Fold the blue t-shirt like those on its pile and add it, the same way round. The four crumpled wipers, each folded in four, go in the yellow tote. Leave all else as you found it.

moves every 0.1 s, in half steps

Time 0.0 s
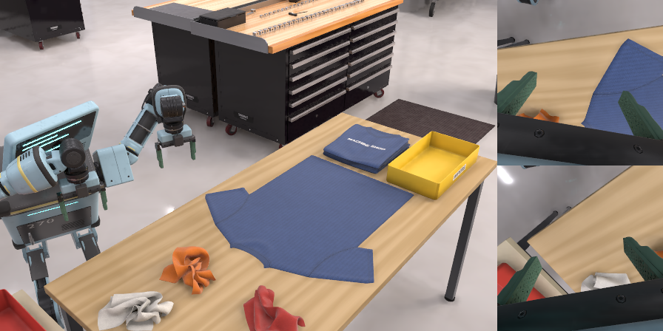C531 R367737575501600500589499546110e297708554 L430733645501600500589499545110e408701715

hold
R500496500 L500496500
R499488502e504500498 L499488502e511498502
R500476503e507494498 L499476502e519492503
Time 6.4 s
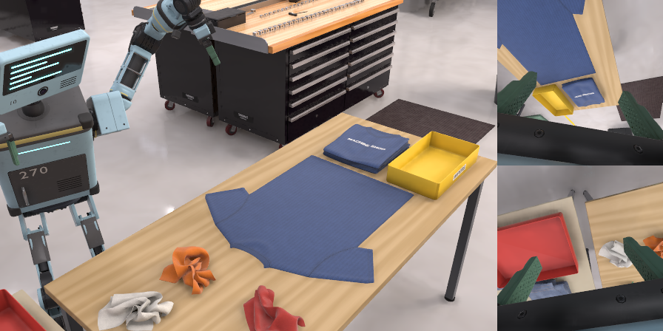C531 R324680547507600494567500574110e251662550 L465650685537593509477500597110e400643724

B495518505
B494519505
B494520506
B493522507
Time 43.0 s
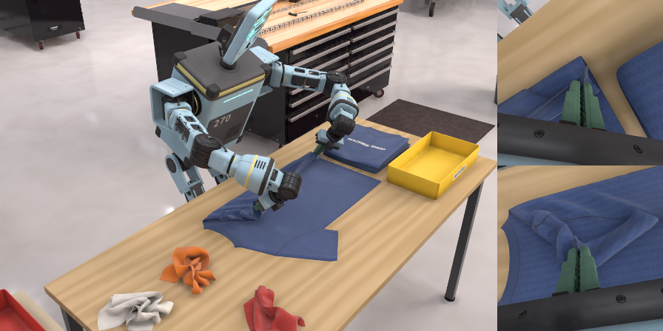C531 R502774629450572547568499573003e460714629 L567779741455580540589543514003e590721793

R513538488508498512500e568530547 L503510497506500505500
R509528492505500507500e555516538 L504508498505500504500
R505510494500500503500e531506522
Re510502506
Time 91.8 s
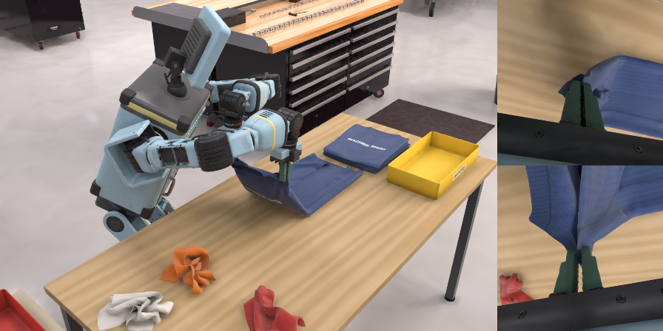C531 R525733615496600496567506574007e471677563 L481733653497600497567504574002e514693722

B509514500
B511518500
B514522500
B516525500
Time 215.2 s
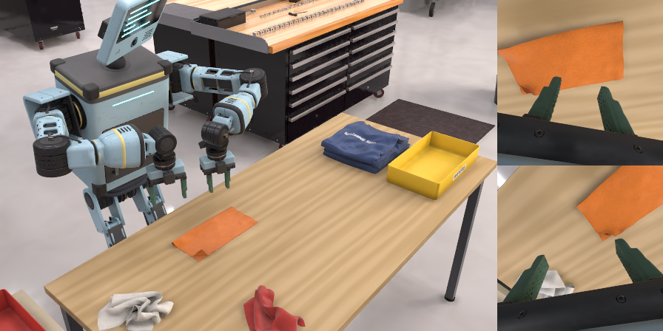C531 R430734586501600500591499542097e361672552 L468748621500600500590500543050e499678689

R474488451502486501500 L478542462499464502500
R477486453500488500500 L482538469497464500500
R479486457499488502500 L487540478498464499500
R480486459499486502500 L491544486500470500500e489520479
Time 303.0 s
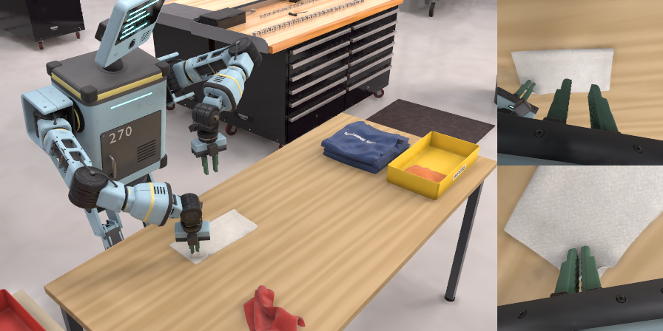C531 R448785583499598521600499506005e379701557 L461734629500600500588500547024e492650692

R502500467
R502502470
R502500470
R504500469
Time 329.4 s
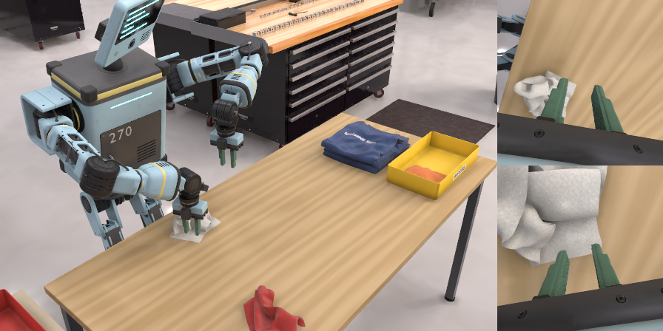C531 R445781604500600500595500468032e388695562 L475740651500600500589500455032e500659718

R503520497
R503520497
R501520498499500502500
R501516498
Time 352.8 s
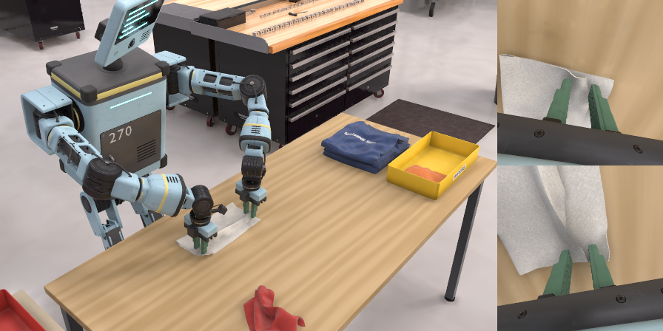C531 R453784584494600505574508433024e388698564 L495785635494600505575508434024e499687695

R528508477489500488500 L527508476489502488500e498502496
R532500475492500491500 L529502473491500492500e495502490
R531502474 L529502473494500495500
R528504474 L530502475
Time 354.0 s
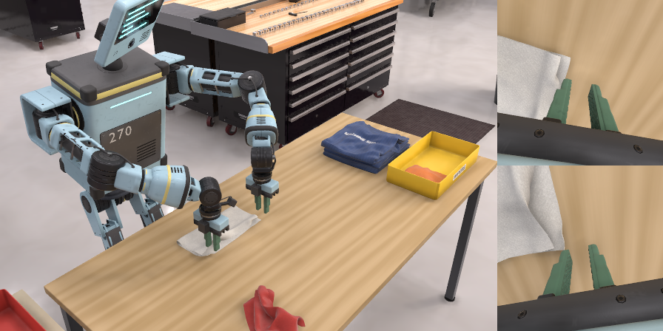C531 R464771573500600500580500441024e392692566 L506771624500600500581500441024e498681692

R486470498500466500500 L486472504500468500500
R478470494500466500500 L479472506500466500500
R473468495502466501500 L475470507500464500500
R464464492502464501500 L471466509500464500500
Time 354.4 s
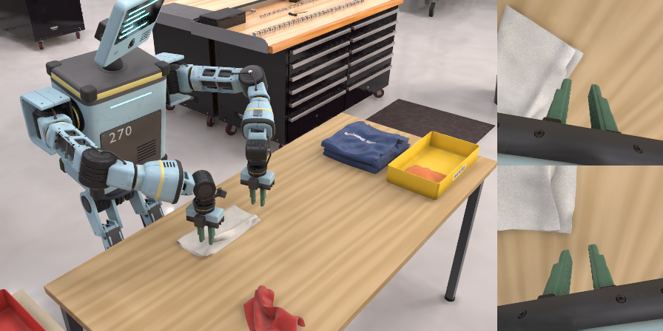C531 R459764572500600500593500463024e388688561 L501765626500600500593500464024e499677694

R458462493501464498500 L464466511500464500500e501466508
R454460492501464498500 L458464511500464500500
R450458490502464501500 L453462512500464500500
R445454489502464501500e451462470 L451458513500464500500
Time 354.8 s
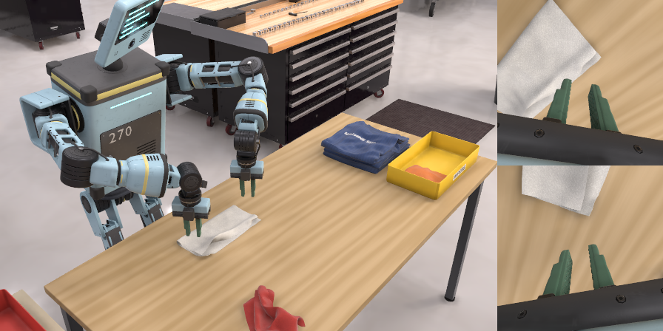C531 R449755571500600500599500490024e378682554 L492756628500600499599500490024e499670697

R443454489500466500500 L447458515502464501500
R438452488500466500500 L444456515502464501500
R437450487502464501500 L441456515500464500500
R435448486502464501500 L441452515500466500500
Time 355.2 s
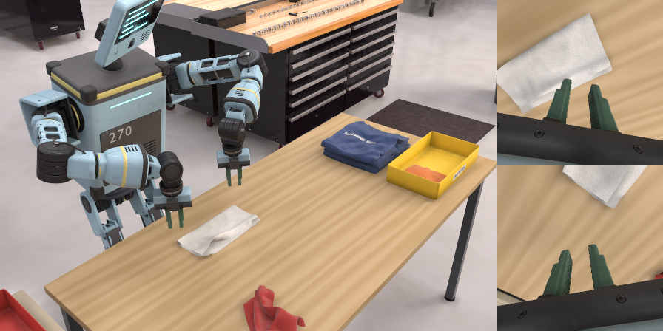C531 R436745568501600500599499516024e365674548 L480747632500600500599500517024e498663699

R431446487500464500500 L437452517500464500500e490458502
R428446488499466502500 L434452517500464500500e487456499
R430446486500466503500 L434452517500466500500e487460499
R443452489502472501500 L448458513500472500500e487466499
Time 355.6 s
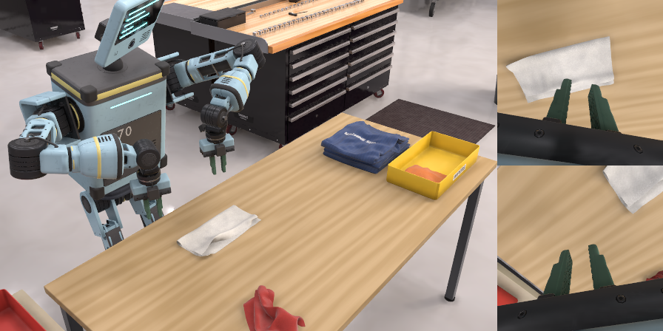C531 R421733566500600500591500541024e349669544 L466736635501600500591499541024e496654700

R458470493502480501500 L464474511502480501500
R480482496500490500500 L482484505502488501500
hold
L500500500
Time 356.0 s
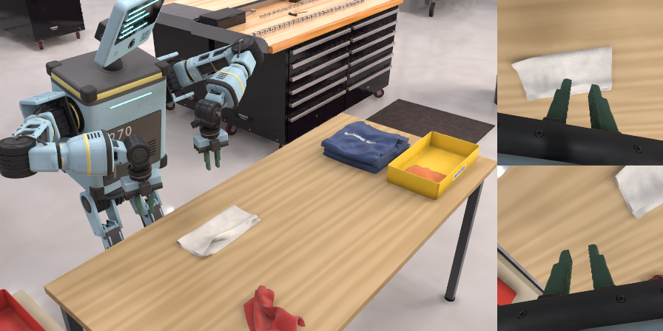C531 R417730566500600500588500547024e343667543 L463734636500600501588500548024e495651699

hold
L500504497499500502534
L502516483499496502500
L505532467500488500500
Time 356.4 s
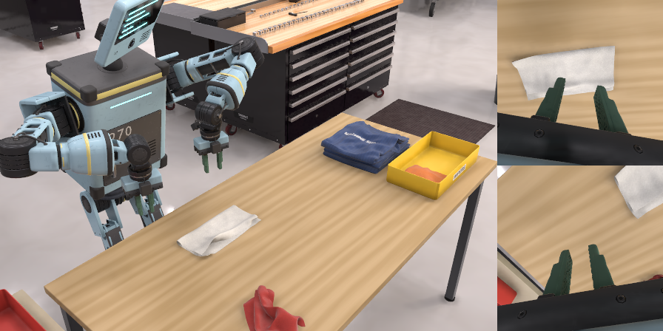C531 R417730566500600500588500547024e343667543 L463736634500600500587500550047e495652698

L507550447500480500500
L507566434498474499500
L507576432498470499500e487542427
L506580439497468500500e484546433
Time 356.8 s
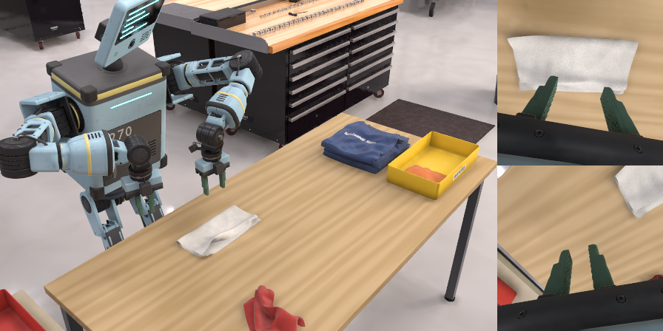C531 R417730565500600500588500547024e343667543 L464750621500600500575500566058e493660684

L504580459497470500500e490548451
L503578476497476500500e492548466
L502574491500486500500e494546476
L501568496e495542482
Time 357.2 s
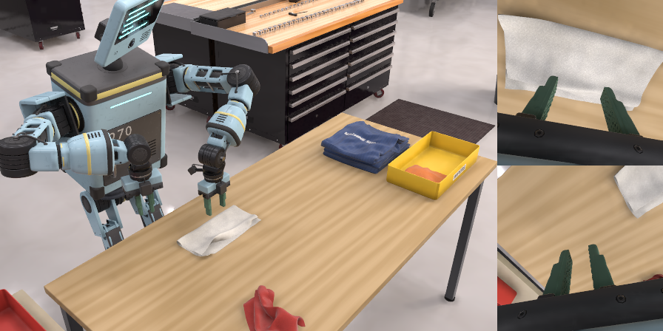C531 R417730566500600500588500547024e343667543 L465766616500600500564500576058e490670676

L497570500e496542483
L497568500
L500554500e501544496
L500538500e505544507
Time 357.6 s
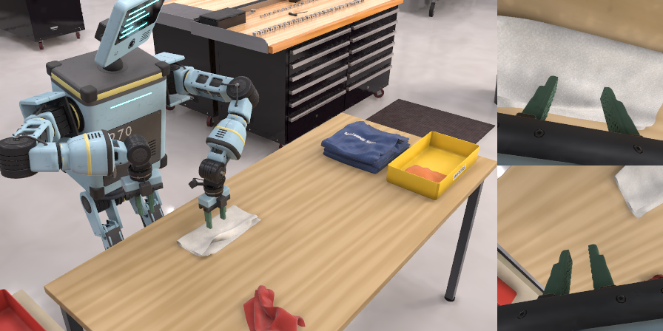C531 R417730565500600500588500547024e343667543 L465780616500600500565500576058e490679673

L500518500
L500506500
hold
hold
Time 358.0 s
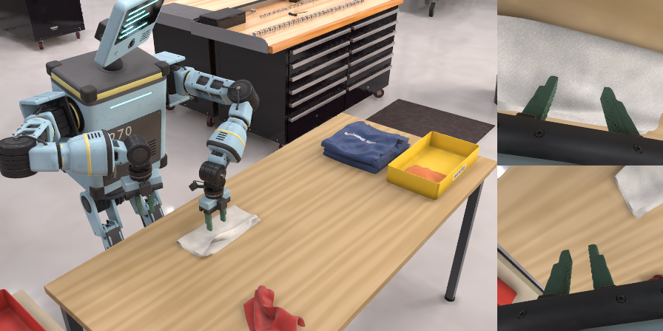C531 R417730565500600500588500547024e343667543 L465781616500600500565500576058e490683674

L500504500
L500508500
L500514500
L501518498
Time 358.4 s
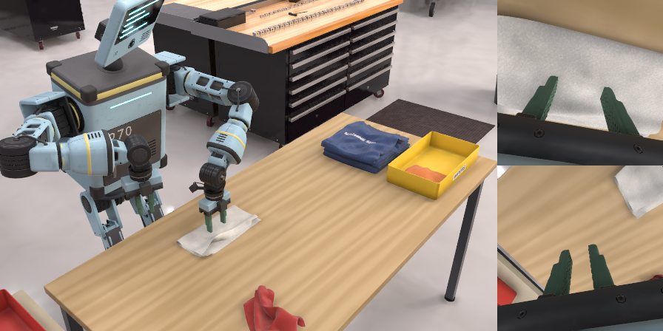C531 R417730566500600500588500547024e343667543 L465784616500600500565500576058e490684673

L502522501497498500500
L502522501
L502516501500500500500
L500510500
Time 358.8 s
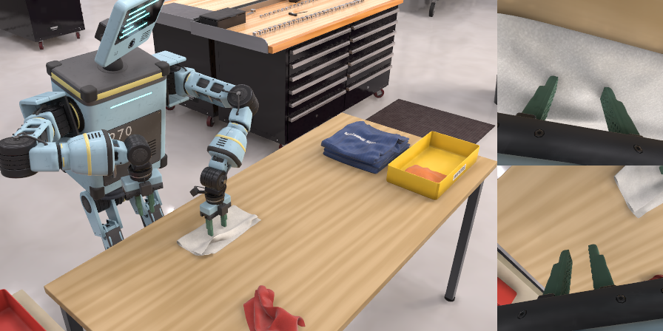C531 R417730566500600500588500547024e343667543 L465787616500600499564501577058e490687673

hold
hold
hold
L500506500500500500497
hold
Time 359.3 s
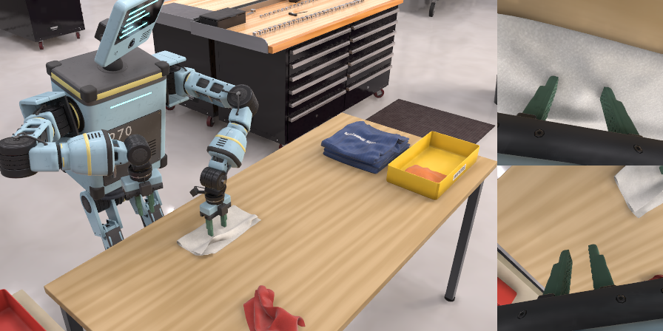C531 R417730566500600500588500547024e343667543 L465787616500600499564501577056e490687673

L499506502500500500497
hold
L499506502500500500497
hold
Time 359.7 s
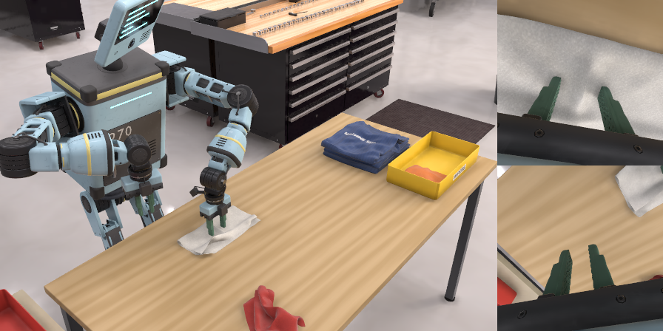C531 R417730566500600500588500547024e343667543 L465787616500600499564501577051e490687673

L499506502500500500497
hold
L500506500502500501497
hold
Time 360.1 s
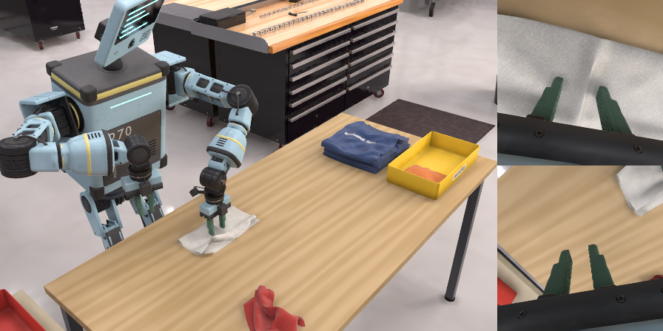C531 R417730566500600500588500547024e343667543 L465787616500600499564501577046e489687673

L500506503500500500497
hold
L500506503500500500497
hold
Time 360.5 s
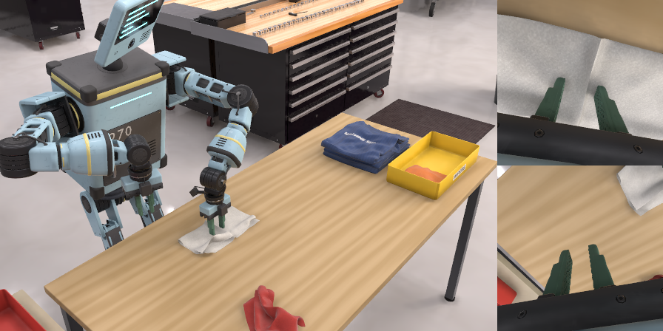C531 R417730566500600500588500547024e343667543 L465787616500600499564501577040e490687673

L500506500500500500497
hold
L499506502500500500497
hold
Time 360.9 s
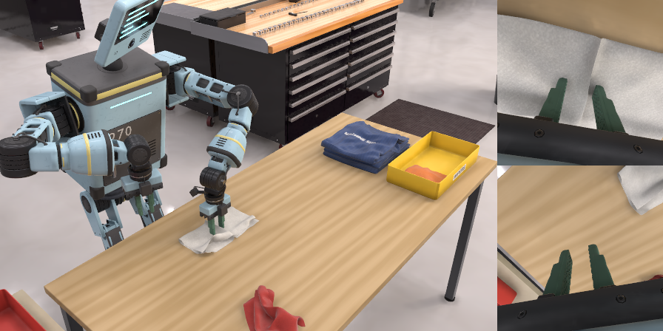C531 R417730566500600500588500547024e343667543 L465787616500600499564501577035e490687673

L502506501500500500497
hold
L500506503502500501497
hold
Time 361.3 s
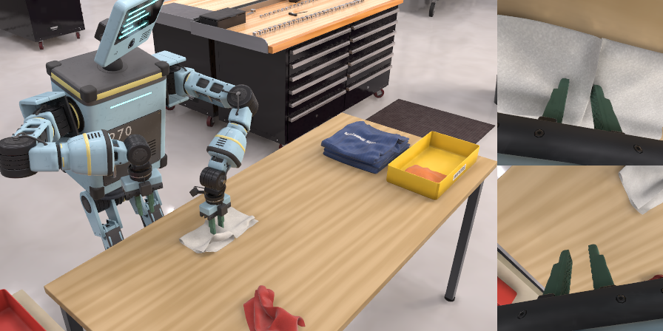C531 R417730566500600500588500547024e343667543 L465787616500600499564501577030e490687673

L500506500500500500497
hold
L499506502500500500497
hold
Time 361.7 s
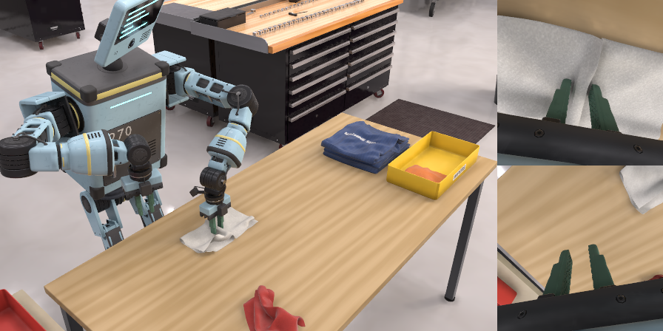C531 R417730566500600500588500547024e343667543 L465787616500600499564501577025e490687673

L500506503500500500497
hold
L499506502500500500497
hold
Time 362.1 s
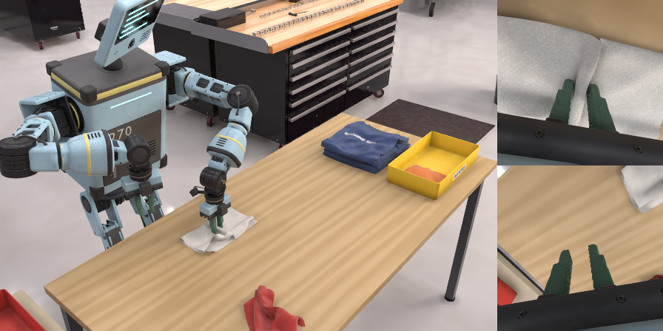C531 R417730566500600500588500547024e343667543 L465787616500600499564501577021e490687673

L500506500502500501497
hold
L499506502500500500497
hold
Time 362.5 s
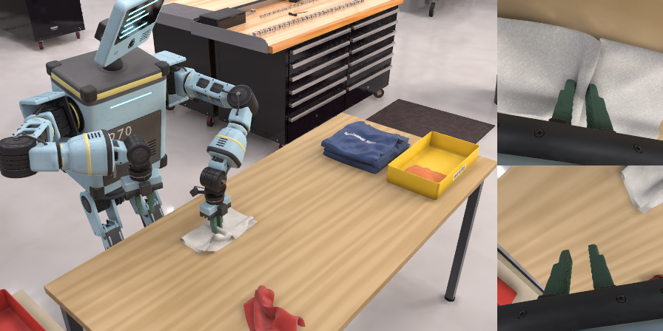C531 R417730566500600500588500547024e343667543 L465787616500600499564501577016e490688673

L500506500500500500497
hold
L499506502500500500497
hold
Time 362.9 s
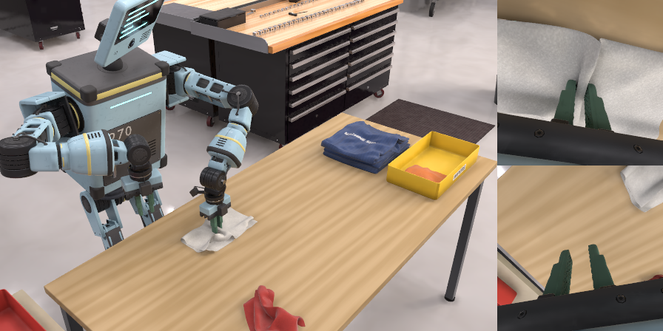C531 R417730566500600500588500547024e343667543 L465787616500600499564500577013e490688673

hold
hold
L500506500500500500493
L500506500502500501493
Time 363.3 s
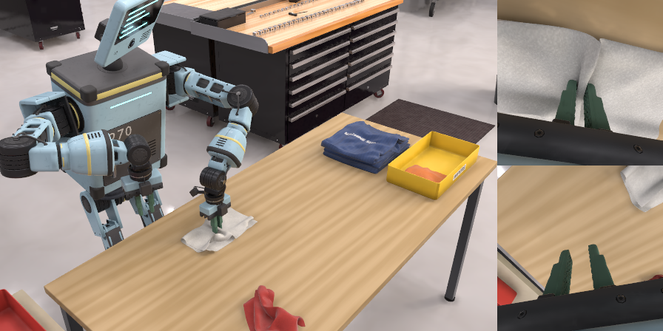C531 R417730566500600500588500547024e343667543 L465787616500600499564500577012e490687673

L499506502502500501494
L499506502500500500494
L500506500500498500494
hold
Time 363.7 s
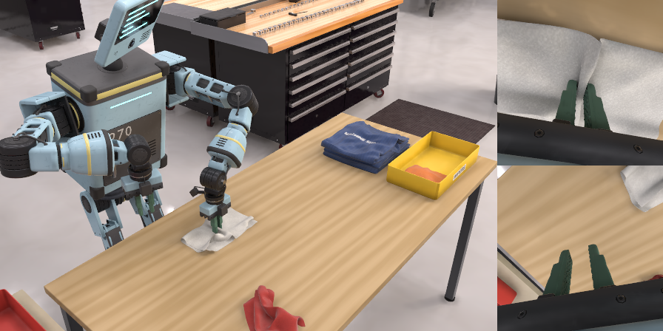C531 R417730566500600500588500547024e343667543 L465787616500600499564500577011e490688673

L499506502500500500500
hold
hold
L500498500
L502490501
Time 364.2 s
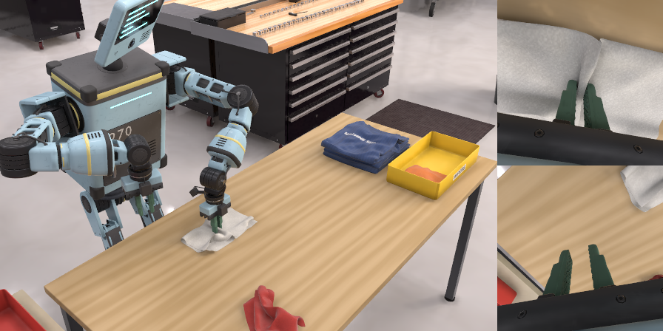C531 R417730566500600500588500547024e343667543 L465787616500600499564500577011e490687673

hold
L499496502
hold
L500500500
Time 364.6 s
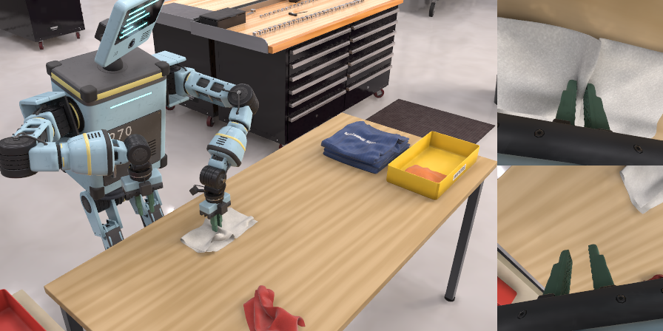C531 R417730565500600500588500547024e343667543 L465786616500600499564500577011e490687674

hold
L498500499500500500514
L495500496
L492500491
hold
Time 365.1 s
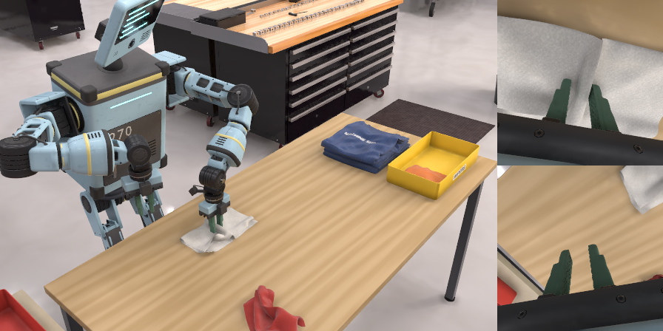C531 R417730566500600500588500547024e343667543 L464786615500600499564501577025e489687673

hold
hold
hold
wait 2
L500508500
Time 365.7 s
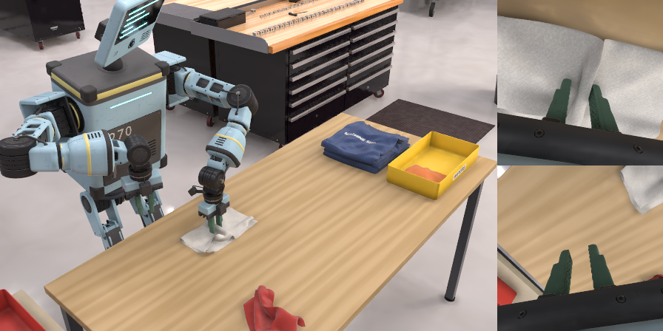C531 R417730565500600500588500547024e343667543 L464786615500600499564500577025e489687672

L500516500e495504493
hold
hold
hold
hold
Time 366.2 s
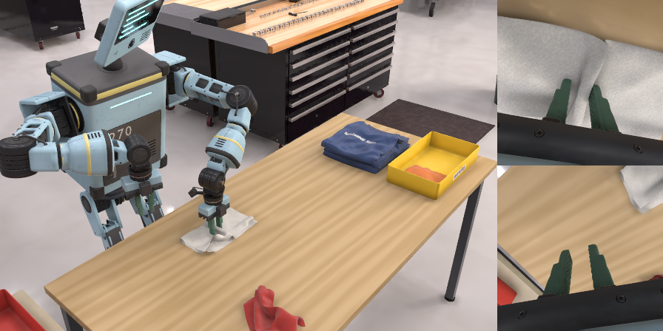C531 R417730566500600500588500547024e343667543 L464787615500600499564500577025e489687672

L500506500500500500490
L500506500500500500490
L499504502500500500491
L499506502500500500492
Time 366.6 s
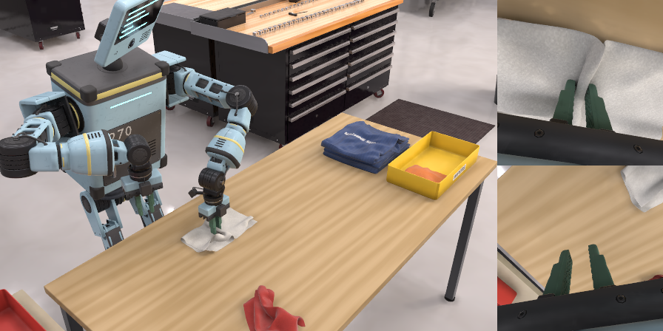C531 R417730566500600500588500547024e343667543 L464787615500600499564500577012e489687672

L498506499500500500494
L498504499500500500494
L498506499500500500495
L500506500499500502495
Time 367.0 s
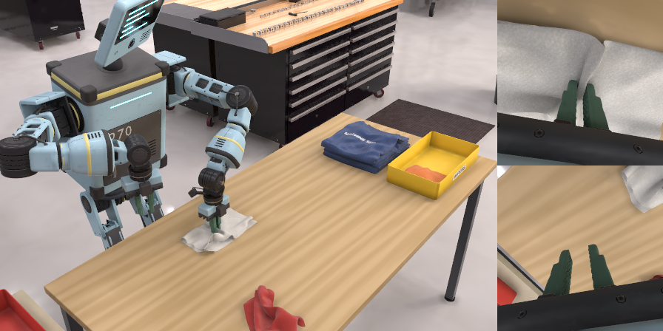C531 R417730566500600500588500547024e343667543 L464787615500600500564500577010e489687672

L499506502499500502495
hold
hold
L498498499
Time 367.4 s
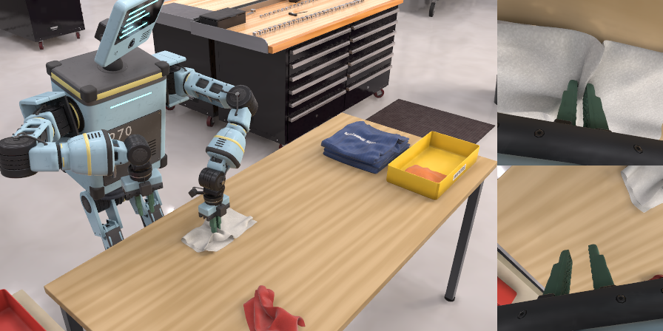C531 R417730566500600500588500547024e343667543 L464787615500600499564501577009e489687672

L498490499
L500478500
L500468500503500500500
L500464500
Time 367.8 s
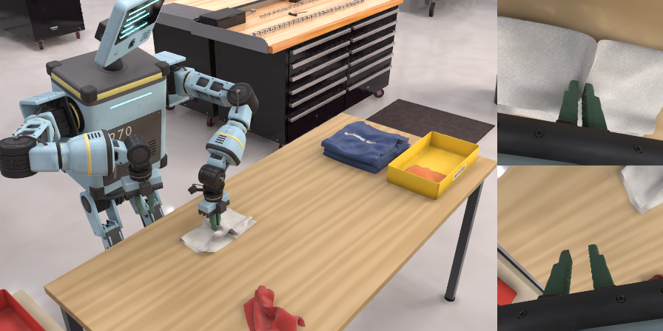C531 R417730566500600500588500547024e343667543 L464783615500600500564500577007e490685673

L499468502
L500474500
L500480500500502500500
L500490500
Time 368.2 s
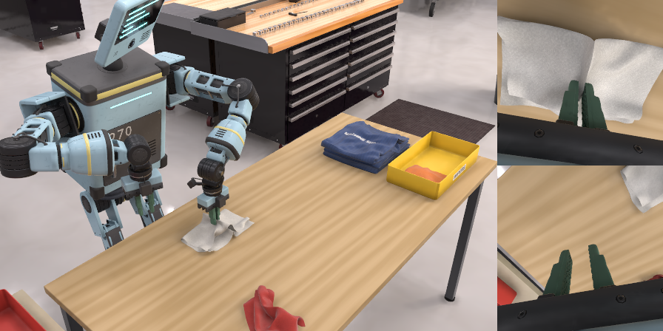C531 R417730565500600500588500547024e343667543 L464777615500600500564500577007e490681674

hold
hold
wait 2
L500494500
L500486500
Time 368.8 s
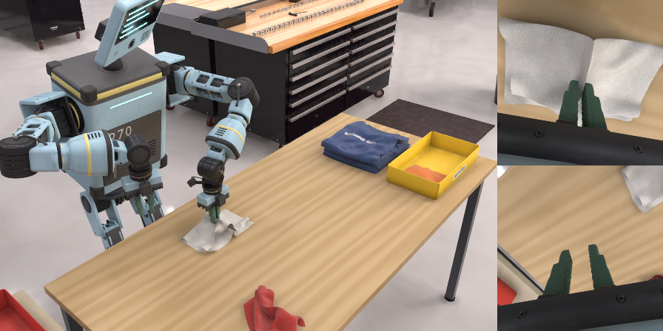C531 R417730565500600500588500547024e343667543 L464776615500600500565500576007e490681674

L500476500e500480503
L499470502e502476504
L500468500e503476505
L502468501502498501500
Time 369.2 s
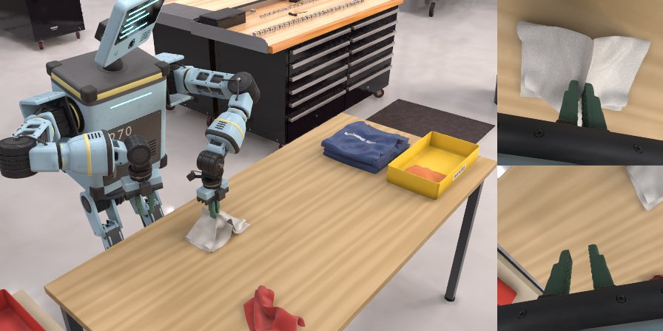C531 R417730566500600500588500547024e343667543 L464770615500600500564500576007e491676675

L502466501
L500468500
L500476500
L500482500
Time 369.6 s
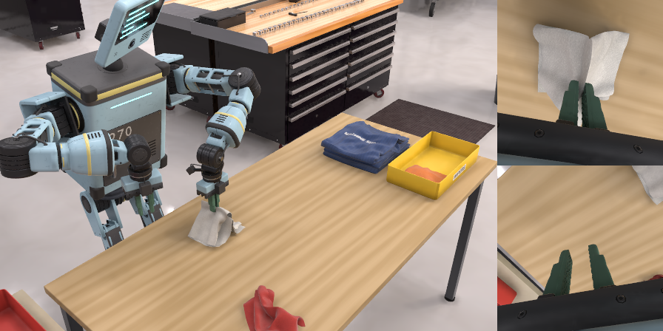C531 R417730566500600500588500547024e343667543 L464763615500600501564500577007e491673676

L500490500
hold
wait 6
L500498500
L500488500
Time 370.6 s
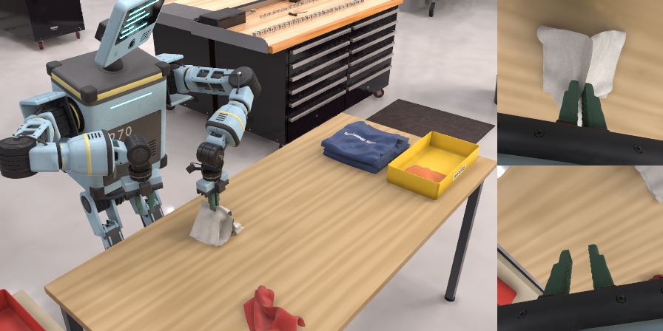C531 R417730565500600500588500547024e343667543 L464763615500600501564500577007e491672677

L500474500
L500458500
L500446500498500499500e498464511
L500440500e498460511
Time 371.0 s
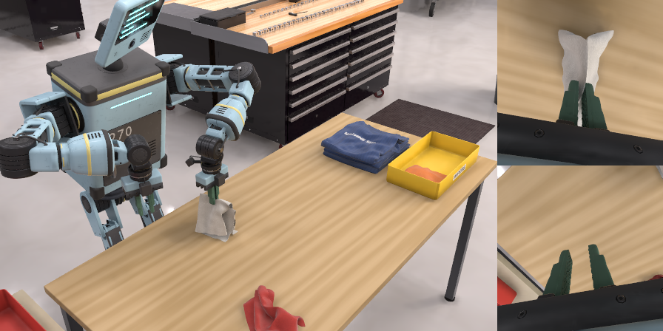C531 R417730565500600500588500547024e343667543 L464754615500600500564500577007e492667678

L500438500e498464511
L500442500e499470513
L503438500e497468513
L499440502e497470513
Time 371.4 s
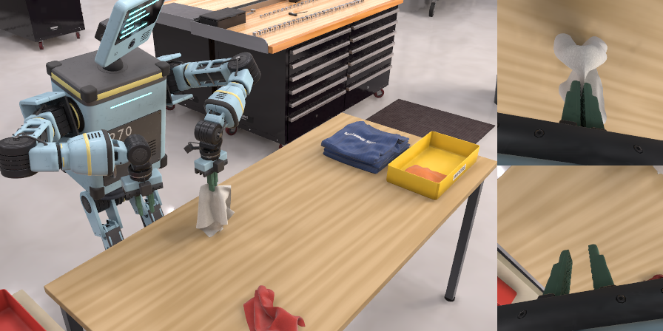C531 R417730565500600500588500547024e343667543 L464741615500600500564500577002e491660681

L499442502e495470512
L500442500
L501442498
L500454500
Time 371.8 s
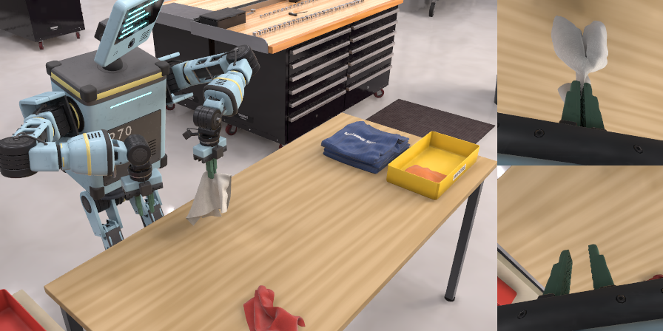C531 R417730565500600500588500547024e343667543 L464728615500600500564500577002e490654684

L500466500
L500482500
hold
hold
